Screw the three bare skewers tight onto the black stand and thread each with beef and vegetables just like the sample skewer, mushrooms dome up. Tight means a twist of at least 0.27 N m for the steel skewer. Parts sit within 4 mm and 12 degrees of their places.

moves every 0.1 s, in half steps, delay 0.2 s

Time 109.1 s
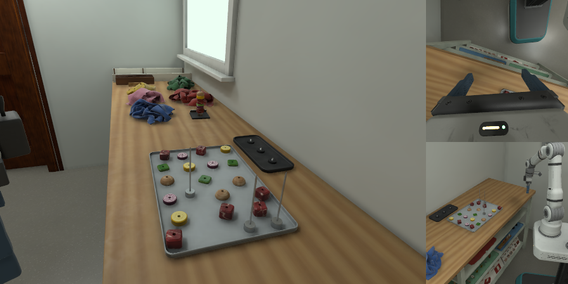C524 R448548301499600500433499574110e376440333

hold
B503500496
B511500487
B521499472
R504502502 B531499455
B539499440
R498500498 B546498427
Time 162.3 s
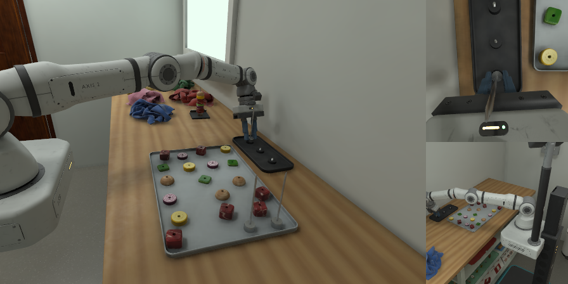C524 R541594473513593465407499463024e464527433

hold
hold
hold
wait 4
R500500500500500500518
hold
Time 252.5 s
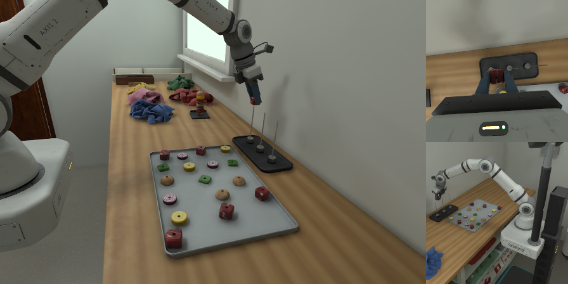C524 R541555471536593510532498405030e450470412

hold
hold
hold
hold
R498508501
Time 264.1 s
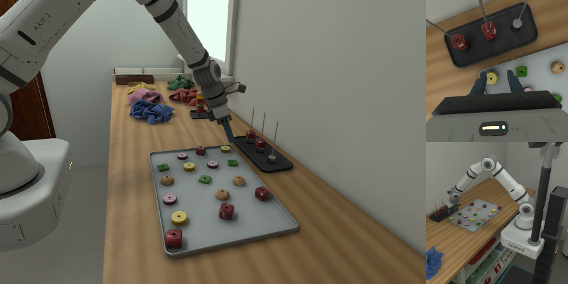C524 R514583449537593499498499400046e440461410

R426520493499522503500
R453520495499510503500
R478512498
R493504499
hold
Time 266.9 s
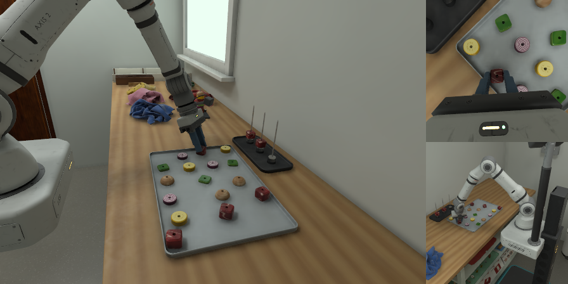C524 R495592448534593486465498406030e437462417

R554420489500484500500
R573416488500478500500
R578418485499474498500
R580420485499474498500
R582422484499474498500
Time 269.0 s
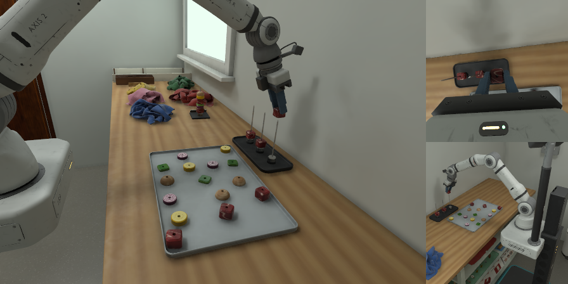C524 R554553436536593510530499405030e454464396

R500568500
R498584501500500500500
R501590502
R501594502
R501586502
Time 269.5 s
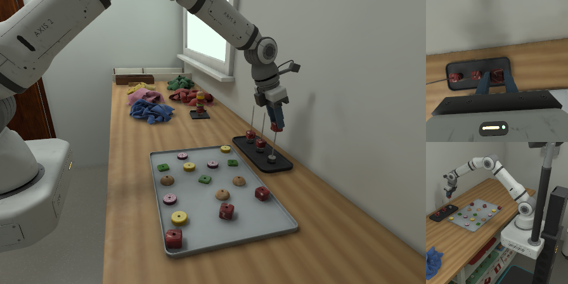C524 R554569436536593510530498405030e459471398

R501568502
R501546502
R501522502
R501506502500500500516
hold
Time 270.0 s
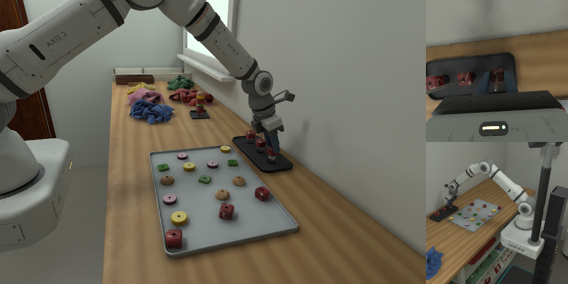C524 R554587436536593510530498405030e464478400

hold
hold
hold
hold
hold
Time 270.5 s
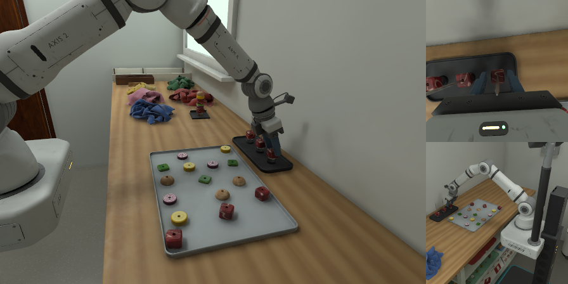C524 R554587437536593510530498405046e464478401

hold
R480492493
R456486488500504500500
R430480483502518499500
R416482480500536500504
R417490482500548500500
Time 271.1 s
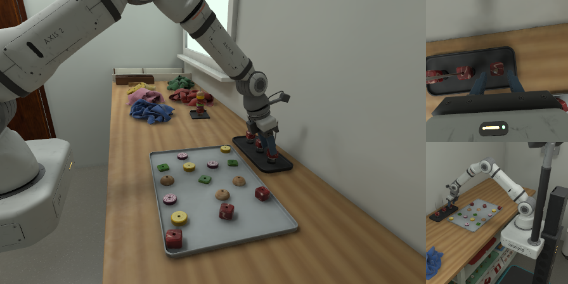C524 R546585434537593508525499403046e459472400

R427498484500554500500
R431502485500558500500
R432504487501560502500
R429502486501560502500
R427506484498558501500
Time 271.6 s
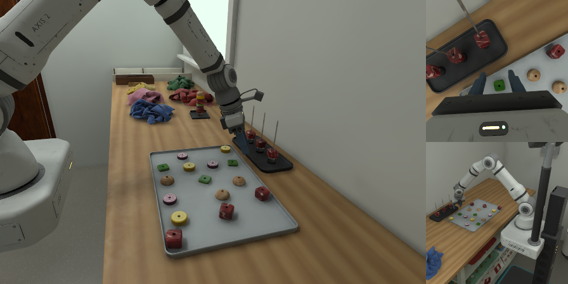C524 R527584430536593491478499403050e449463403

R420512485498554501500
R419518487500548500500
R433520490501532502500
R454520493501516502500
R479512496
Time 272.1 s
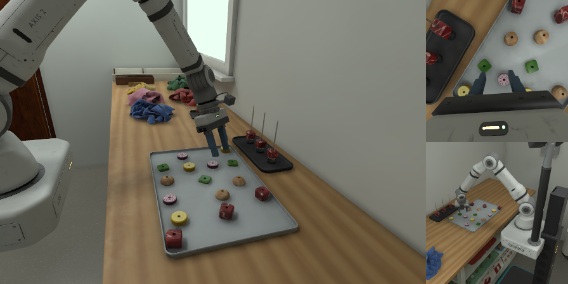C524 R508587427529593476439499421050e443460407

R493504499500502500500
hold
hold
hold
R500518500
R500534500
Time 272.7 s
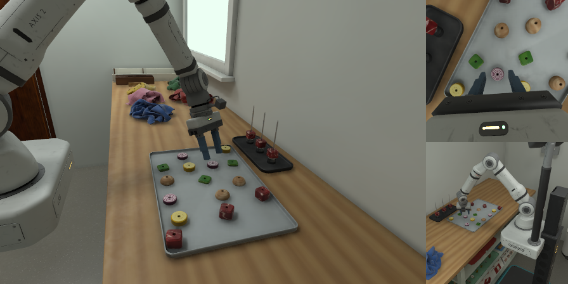C524 R505589427528593475436499423050e442460407

R500540500
R500530500
R497516499
hold
R500500500
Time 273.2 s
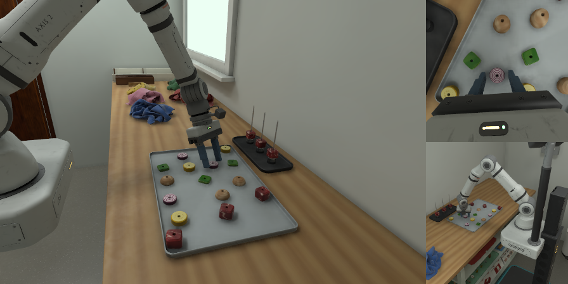C524 R505596426528593475436499423050e446464410

R500500500500500500481
hold
hold
hold
hold
hold
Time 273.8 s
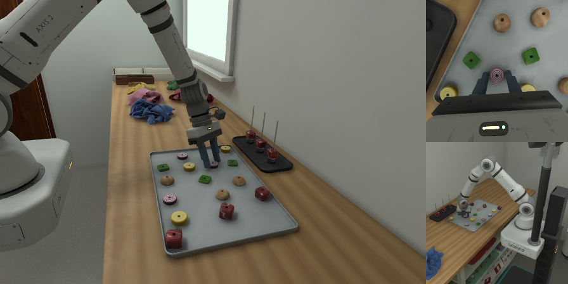C524 R505596427528593475436499423035e446465410

hold
hold
R502478499
R504454505500496500500
R517428521500486500500
R529414540500476500500
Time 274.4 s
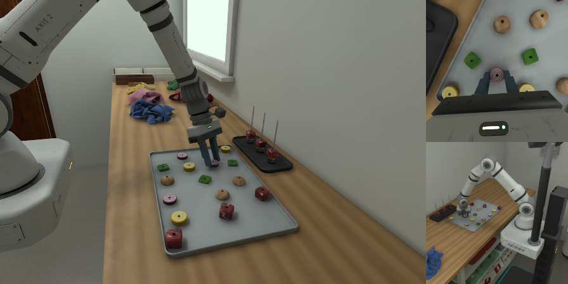C524 R505592427529593476437499422032e444462408

R541408552500468500500
R545410557500464500500
R548412560500462500500
R549416562500460500500
R554424569499456498500
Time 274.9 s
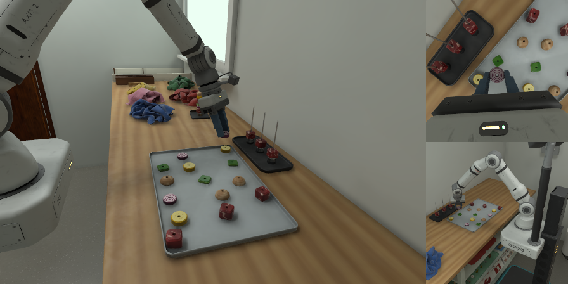C524 R515569440534593485461499408032e438456405

R557436576499452498500
R563456585500448500500
R566476588500444500500
R566492588500444500500
R561500581500448500500
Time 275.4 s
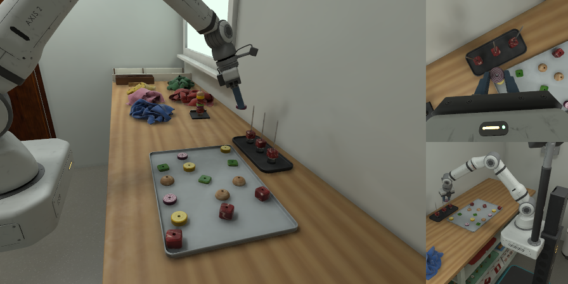C524 R531555460537593500504498400032e442461409

R546504561502460499500
R531504539502474499500
R514502518501488497500
hold
hold
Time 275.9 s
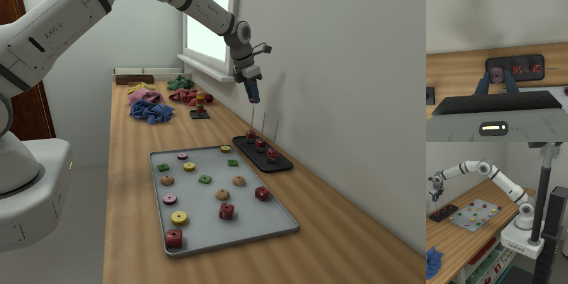C524 R541556474535593511535498406032e450471414

hold
hold
hold
R499510498
R498524496
R499540498
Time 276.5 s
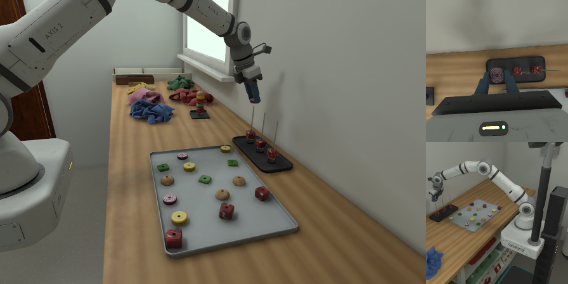C524 R541556474536593512535499406032e450471414

R500552500
R498566501
R498576501500498500500
R500578500
R499574498
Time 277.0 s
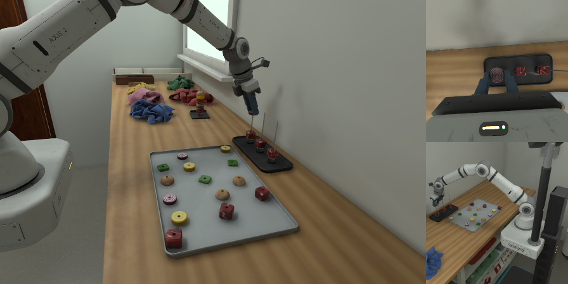C524 R541569474536593512535499406032e452474416

R500556500
R500536500
R499516498
R499504498500500500518
hold
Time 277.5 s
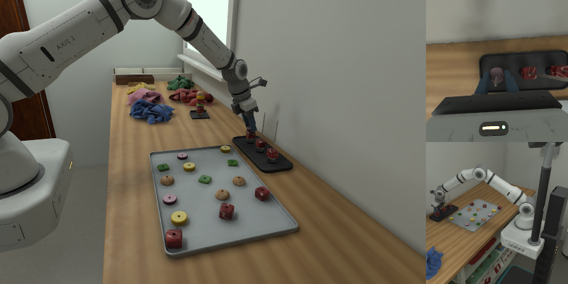C524 R541584474536593512535498406032e456482419

hold
hold
hold
hold
hold
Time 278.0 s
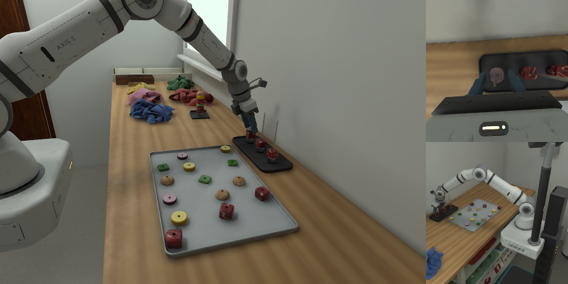C524 R541584474536593512535498406050e456482419

hold
R480492493
R455484484500504500500
R426482467500514500500
R405488452501528502500
R397498443501542502500
R395504439500552500500
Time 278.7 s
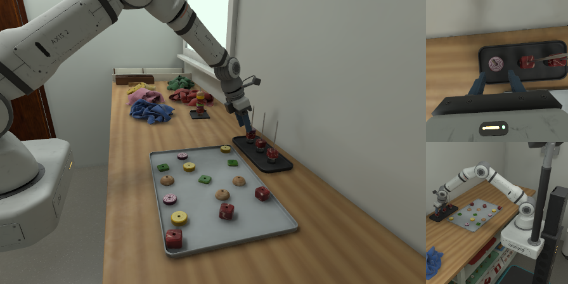C524 R530581469536593510529499404050e448471416

R396510436498556501500
R396510435498556501500
R396510435498556501500
R394512435500556500500
R399518437501550502500
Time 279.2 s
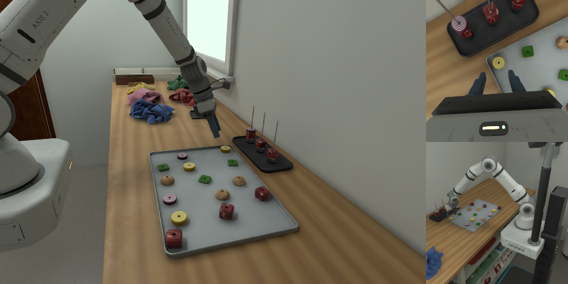C524 R503583453537593493483499401050e435459413

R408524444499538503500
R431526459498524501500
R455522475498512501500
R478514488
hold
